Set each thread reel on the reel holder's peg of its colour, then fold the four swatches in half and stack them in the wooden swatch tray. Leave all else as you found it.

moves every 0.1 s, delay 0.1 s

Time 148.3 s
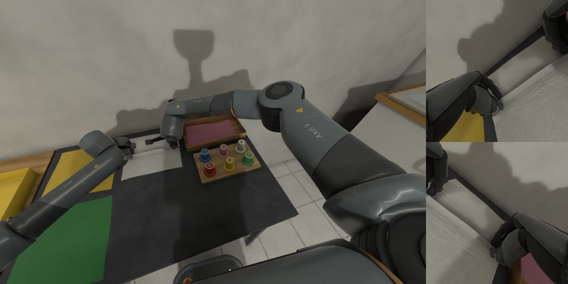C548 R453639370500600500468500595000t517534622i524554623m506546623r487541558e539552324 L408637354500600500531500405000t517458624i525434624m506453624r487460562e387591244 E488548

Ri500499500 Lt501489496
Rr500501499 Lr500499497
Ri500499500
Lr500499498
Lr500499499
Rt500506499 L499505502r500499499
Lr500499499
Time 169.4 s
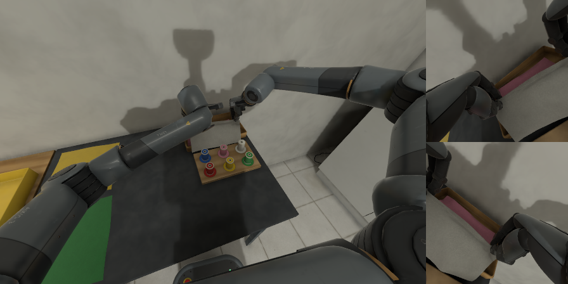C548 R525614391500600500468500595000t518538622i524550623m506543622r486543556e595538310 L481612376500600500531500405000t518455621i524443625m506447623r486457557e424582290 E488548

R496506513 L496506513
R497506512 L496506513
R496507512 L496507512
R496507512 L496507511
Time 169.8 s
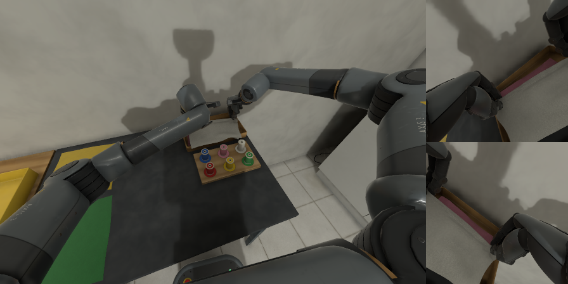C548 R523617397500600500468500595000t518538622i524550623m506543622r486543556e591541313 L479615382500600500531500405000t518455621i524443625m506447623r486457557e426581291 E488548

R497506510 L496506509
R497504507 L497504507
hold
L500500501
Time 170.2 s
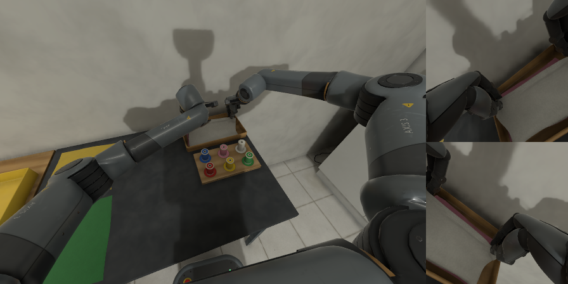C548 R522619401500600500468500595000t518538622i524550623m506543622r486543556e587544316 L478617386500600500532500405000t518455621i524443625m506447623r486457557e428581292 E488548

hold
hold
R500500500
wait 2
R499502502 L499502502501500500500
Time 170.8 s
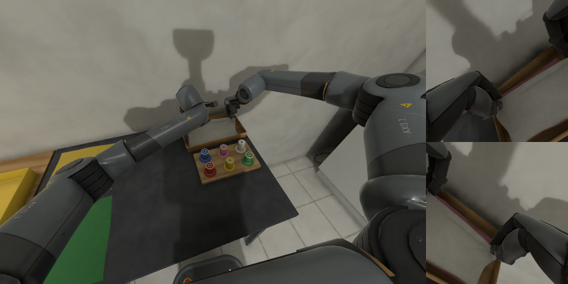C548 R522619401500600500468500595000t518538622i524550623m506543622r486543556e587544316 L478617387500600500531500405000t518455621i524443625m506447623r486457557e428580292 E488548

R498505505501500500500 L498505504
R497507507502500501500 L497507506502500501500
R497509508503500501500 L497508508503500501500
R497509508503500501500 L497509508503500501500
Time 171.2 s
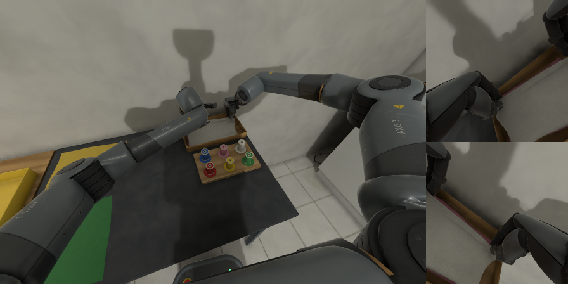C548 R521622404499600502468498595000t518538622i524550623m506543622r486543556e585545317 L477620389499600502531502405000t518455621i524443625m506447623r486457557e429581292 E488548

R497510508503500501500 L497509508503500501500
R497510509503500501500 L497509508503500501500
R497510508503500501500 L497510508503500501500
R498510507503500501500 L497511507503500500500
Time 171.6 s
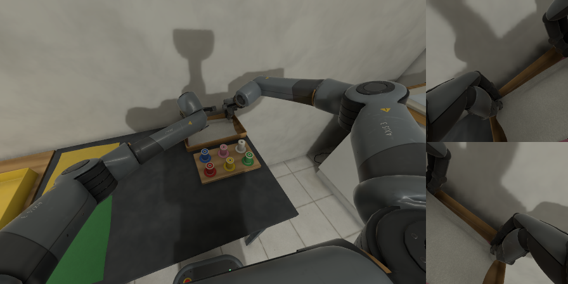C548 R519626408498600506468493595000t518538622i524550623m506543622r486543556e583549318 L475624393498600506531507405000t518455621i524443625m506447623r486457557e430582292 E488548

R498511506503500501500 L498511506504500501500
R498511507503500501500 L498511506504500501500
R498510507503500501500 L498511506503500501500
R498509505503500501500 L498509505
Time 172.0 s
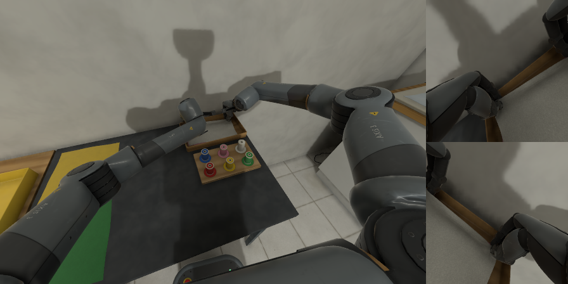C548 R518631411496599510468489594000t518538622i524550623m506543622r486543556e580552319 L474629396496599511532512406000t518455621i524443625m506447623r486457557e432583291 E488548

R499507503 L498506503502500500500
R499503501501500500500
R500500501 L499501500
hold
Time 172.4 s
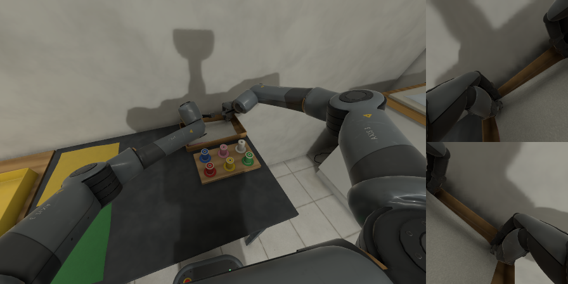C548 R518633412496599513469487594000t518538622i524550623m506543622r486543556e579554319 L474631397496599513531514406000t518455621i524443625m506447623r486457557e433584291 E488548

hold
R500501500t503526488m500490493 L500501500
Rt502518493i500494497m500498497r500499502 Lt501486493i499512495m500506496r500501502
R500501499t500501499i501507500m500512501r500499505 L500501500t499504500i500500498m500495500r500501505
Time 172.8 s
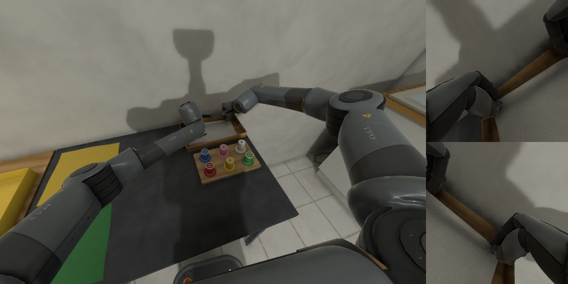C548 R518633412496599513469486594000t518538622i524550623m506543622r486543556e578554319 L474631397496599513532514406000t518455621i524443625m506447623r486457557e433584291 E488548

Rt499489501i501515501m500522502r500498509 Lt498516502i501491499m500487501r500503507
Rt499485502i501515501m500523502r500499508 Lt498519503i501490500m500485502r500502507
Lt499516502r500501505
Rt500495501i500504500m500505500r500500502 Lt500507501m500496501
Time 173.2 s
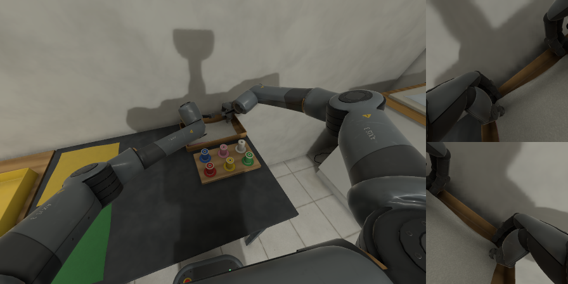C548 R518634412496599513469486594020t517529623i525565624m506565624r487541565e578554319 L474632397496599513532514406020t517470623i525434625m506434625r487460565e433584291 E488548

Lt500501500i500499500
Li500501500m500501500r500500501
Li500501500
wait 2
R500495500 L500496499499500500500
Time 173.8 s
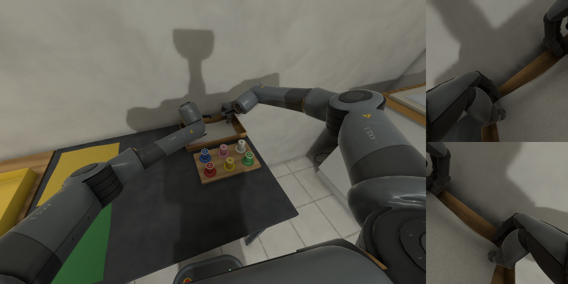C548 R518634412496599513469486594025t517526624i525567624m506568624r487540566e579554319 L474631397496599513532514406024t517473623i525433625m506433625r487460567e433584291 E488548

R500491500499500499500 L500491499
R500486499498500499500 L500486499498500500500e498491504
R500484498 L500484498497500500500e497490504
R499484496498500500500 L499484496497500500500
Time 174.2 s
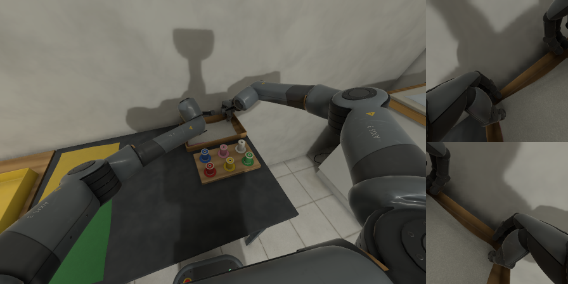C548 R518629412497599511468488594025t517526624i525567624m506568624r487540566e579553319 L474627397496599511531512406024t517473623i525433625m506433625r487460567e432583292 E488548

R498485494497500499500 L498485495
R498484494 L497485493498500499500
R497486492498500499500 L497486491498500499500
R498486491498500499500 L497486491498500499500
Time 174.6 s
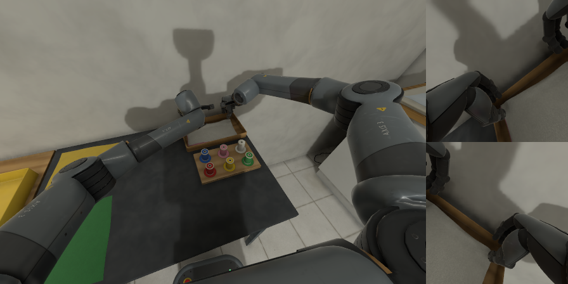C548 R517623409498600508468491594025t517526624i525567624m506568624r487540566e581549319 L473621394497600508531508405024t517473623i525433625m506433625r487460567e430581292 E488548

R498485491498500500500 L497486491497500500500
R498486491497500500500e504488497 L497486491497500500500
R498486492497500499500 L497486492498499499500
R498489493 L497489493
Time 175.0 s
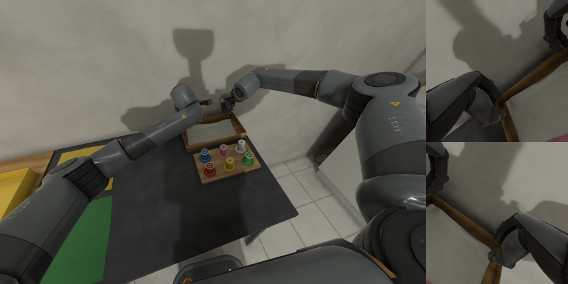C548 R517617406498600505468495595025t517526624i525567624m506568624r487540566e583544318 L472615390498600505532505405024t517473623i525433625m506433625r487460567e426580292 E488548

R498492494 L498492495499500500500
R500496497499500500500 L499495498
hold
L500500500
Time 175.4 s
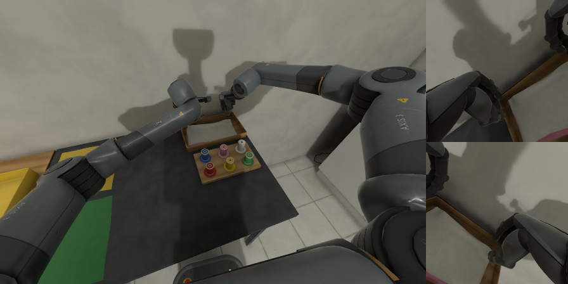C548 R516614404499600504468496595025t517526624i525567624m506568624r487540566e584542317 L471612388498600504532504405024t517473623i525433625m506433625r487460567e424579291 E488548

hold
hold
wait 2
R494500494500503500500t500494500i501506500m500506500 L494500498499503500500t500505500i501494500m500495500
R486500486500506500500t500492500i501508500m500507500 L486500495499506500500t500508500i501492500m500492500
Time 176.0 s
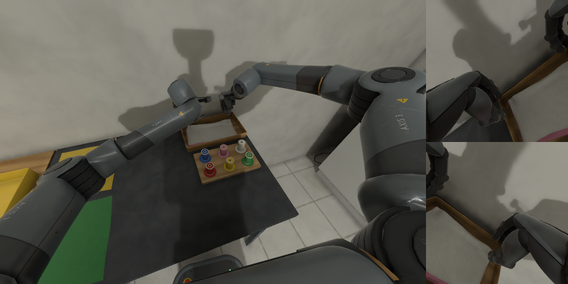C548 R516614404499600503468496595025t517526624i525567624m506568624r487540566e584542317 L471612388498600503532504405024t517473623i525433625m506433625r487460567e424579291 E488548

R478499479500509500500 L478501493499508499500
R474499475499510500500 L474501491499510499500e472500487
R473500473499511499500 L473500491499511499500
R473501473499511499500 L474501492499511500500
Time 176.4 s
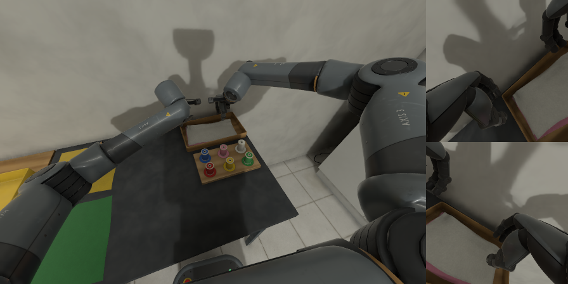C548 R508614396499600503480497598039t517519624i526575624m506575624r487540566e581538318 L463612386499600502521502402039t517481623i526425625m506425625r487460567e415580287 E488548

R475501474500511500500 L474501492499511500500
R475501474499511500500 L474501492499511500500
R473500473499512500500 L473501491499511499500
R473500473499512500500 L473500491499511499500
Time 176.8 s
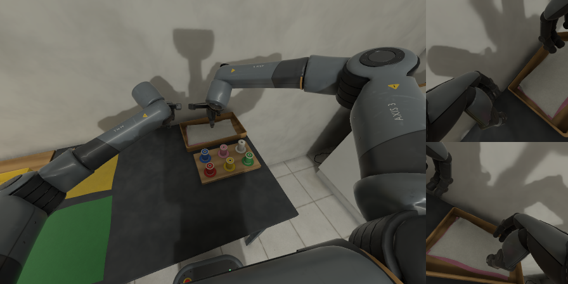C548 R497615384500600502496498600040t517518624i526575624m506575624r487540566e573535320 L452613382499600501504501400039t517481623i526425625m506425625r487460567e405580280 E488548

R473500474499511500500 L473501492499511500500
R474501474499511500500 L474500492499511500500
R474501474499511500500 L474501492499511500500
R475501474499510499500 L475500492499510500500
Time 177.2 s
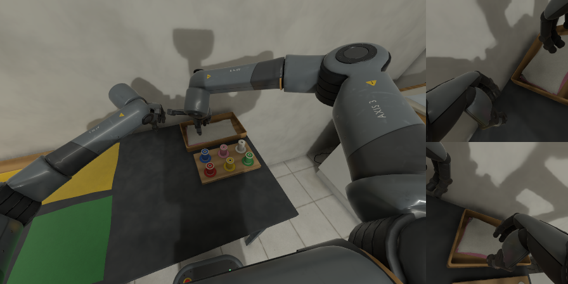C548 R486615373500600501514499599040t517518624i526575624m506575624r487540566e563534322 L440613378500600500487500401040t517481623i526425625m506425625r487460567e397578274 E488548

R479500479500508499500 L479501493499509499500
R485500485500506500500 L484500495500506499500
R492500492 L492500498500503500500
R498500498500501500500
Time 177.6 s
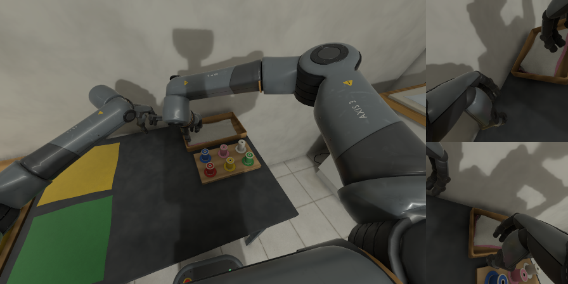C548 R477615363500600501526499597040t517518624i526575624m506575624r487540566e553535323 L431613375501600500474500403040t517481623i526425625m506425625r487460567e392577269 E488548

hold
hold
B500500501
B500500507
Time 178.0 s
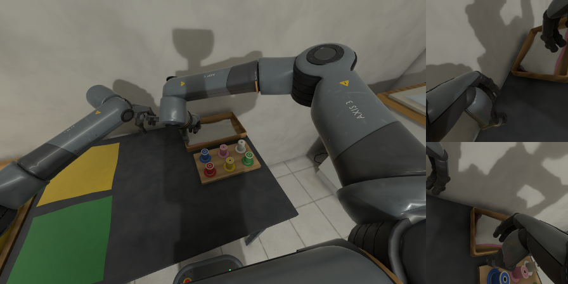C548 R476615363500600501527499596040t517518624i526575624m506575624r487540566e552535323 L430613375500600500473500404040t517481623i526425625m506425625r487460567e391576268 E488548

B500500519
L499500499 B500500534
R498500499 B500500548
L497500499 B500500559
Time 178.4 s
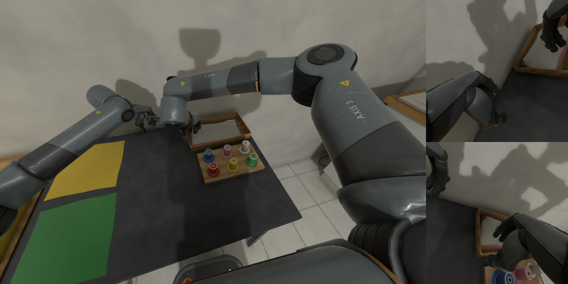C548 R476615363500600500527500596040t517518624i526575624m506575624r487540566e551535323 L430613375500600500473499404040t517481623i526425625m506425625r487460567e391576268 E488548

R498500499 L498500499 B500500567
L499499499 B500500572
L500499499 B500500574
R500499499 B500500576
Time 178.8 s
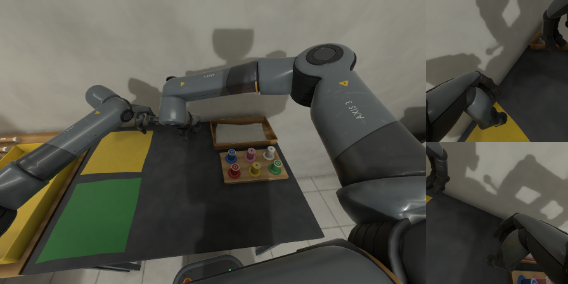C548 R476615363500600500527500596040t517518624i526575624m506575624r487540566e552535323 L430613375500600500473500404040t517481623i526425625m506425625r487460567e391576268 E488548

B500500575
B500500570
R500500500 B500500563
R501500500 B500500553
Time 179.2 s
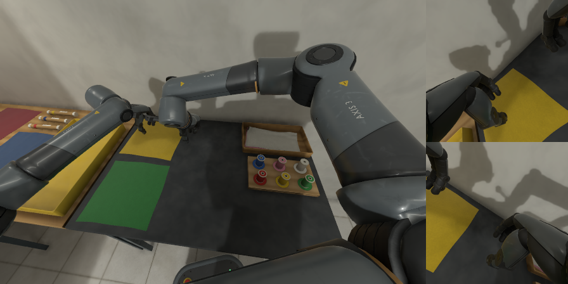C548 R476615363500600500527499596040t517518624i526575624m506575624r487540566e552535323 L430613375500600500473500404040t517481623i526425625m506425625r487460567e391576268 E488548

B500500541
R502500500 L502500501 B500500529
R502500501 B500500515
R503500501 L503500501e499496501
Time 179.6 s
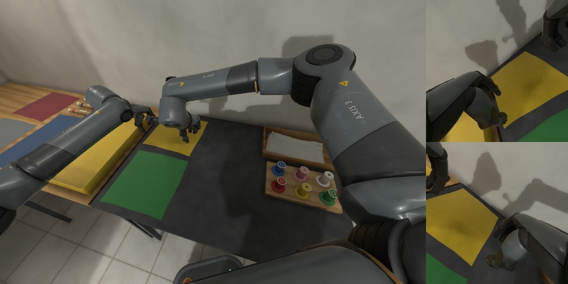C548 R476615363501600501527499596040t517518624i526575624m506575624r487540566e552535323 L430613375500600500473500404040t517481623i526425625m506425625r487460567e391576268 E488548

Le499496501
hold
hold
hold
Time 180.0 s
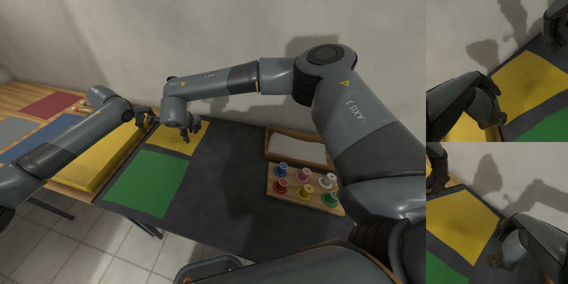C548 R477615363500600501527499596040t517518624i526575624m506575624r487540566e552535323 L431613375500600500473500404040t517481623i526425625m506425625r487460567e391575268 E488548

hold
hold
hold
hold
hold
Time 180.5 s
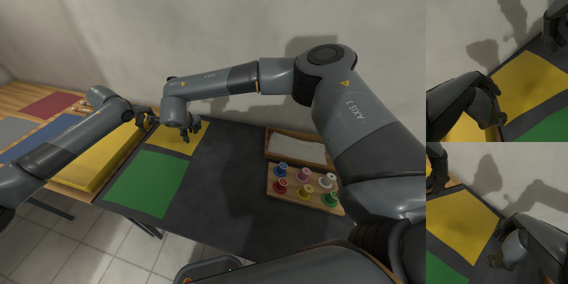C548 R477615363500600501527499596040t517518624i526575624m506575624r487540566e552535323 L431613375500600500473500404040t517481623i526425625m506425625r487460567e391575268 E488548

R501502505 L501502505
R502505510500501500500 L502505511500501500500
R502508515 L503507516
R502509517500501500500 L503509519501501500500
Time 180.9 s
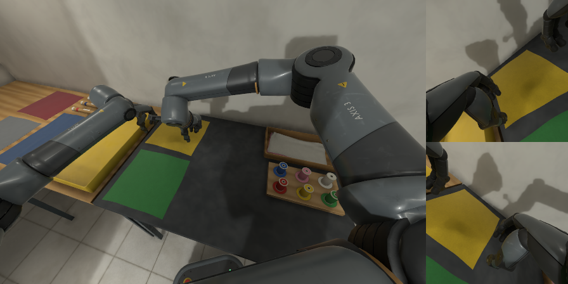C548 R477617366500600500528499596040t517518624i526575624m506575624r487540566e552536324 L431615379500600499472500404040t517481623i526425625m506425625r487460567e393576271 E488548

R503510518500502500500 L503509520
R503510518 L503509520501502500500
R503509518500501500500 L503508520
R503509518 L503509520501501500500
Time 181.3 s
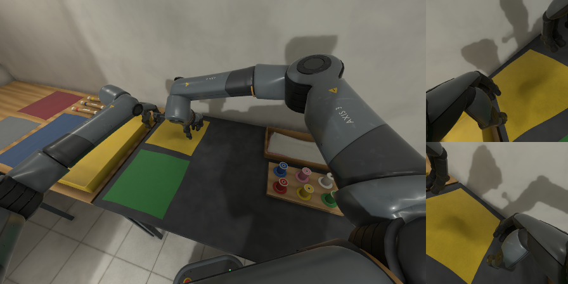C548 R478621374501600500530500596040t517518624i526575624m506575624r487540566e550539324 L432619387501600500470500405040t517481623i526425625m506425625r487460567e399576277 E488548

R502510518500501501500 L503509521501501500500
R502510518500502501500 L503509521501501500500
R503510518 L503509520501501500500
R503510517501501500500 L503509519501501500500
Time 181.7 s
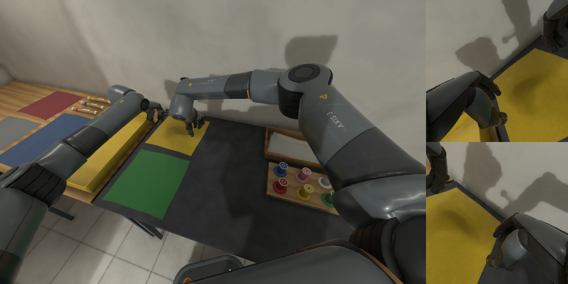C548 R479625382500600500532500595040t517518624i526575624m506575624r487540566e548543324 L434623396501600501469501405040t517481623i526425625m506425625r487460567e407576284 E488548

R502512514501501500500 L502511517501501501500
R502515511500501500500 L502514513501501501500
R501517508 L501517509
R501518505 L501519507
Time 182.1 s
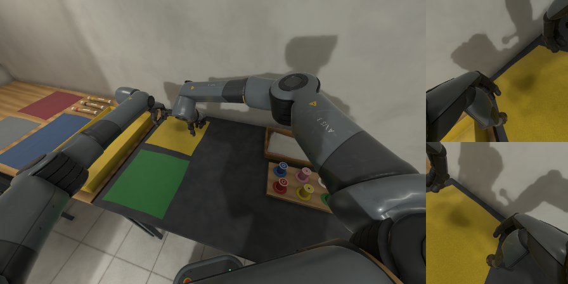C548 R480631388500600500533500594040t517518624i526575624m506575624r487540566e545548324 L435629403501600502467502406040t517481623i526425625m506425625r487460567e417574290 E488548

R501516503 L500516505
R501511503 L500512502
R500506501 L500506501
hold
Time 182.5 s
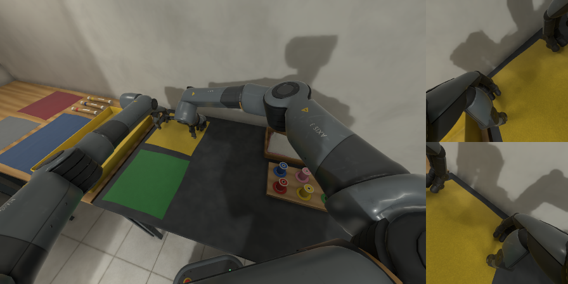C548 R480637389500600500533500594040t517518624i526575624m506575624r487540566e543552324 L435635405501600502467502406040t517481623i526425625m506425625r487460567e424574293 E488548

hold
hold
hold
L500501500
R500502500 L500503500
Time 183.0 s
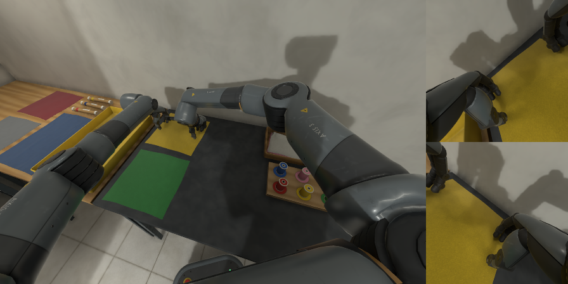C548 R480637389500600500533500594040t517518624i526575624m506575624r487540566e542553324 L435635405501600502467502406040t517481623i526425625m506425625r487460567e425574293 E488548

R500505500 L501504500
R501505500 L500504500
R500504500 L500503500
L500503500
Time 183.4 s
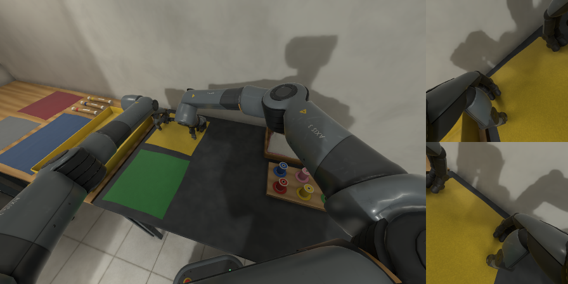C548 R480639389500600500533500594040t517518623i526575624m506575624r487540566e542553324 L435637405500600502467502405040t517481623i526425625m506425625r487460567e426575294 E488548

L501503500
L500504500
R500504499t500501500 L500504500
Ri500500501
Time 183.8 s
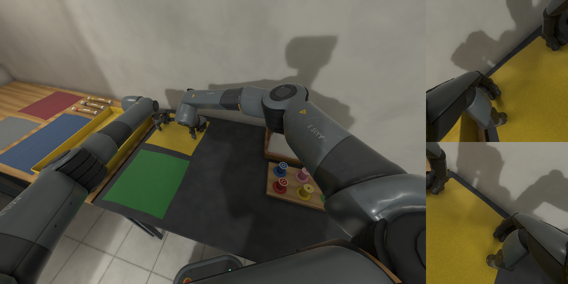C548 R480639389500600500533500594040t517518623i526575624m506575624r487540566e542554324 L435638405500600502467502406040t517481623i526425625m506425625r487460567e426575294 E488548

hold
Rm500500501
Ri500499500 L500505501m500500499
hold
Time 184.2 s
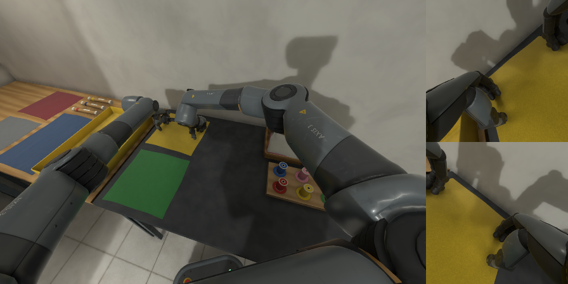C548 R480639389500600501533500594040t517519623i526575625m506575625r487540566e542554324 L435638405500600502467502406040t517481623i526425625m506425625r487460567e427575294 E488548

hold
Rt499500501
Li500499500
Rt499502500i500496500m500497500 Lt501497501i500503500m500502501
Rt500506500i499494500m500494500 Lt501495500i500505500m500504501
R501504501 L499505500499500500500m500504500
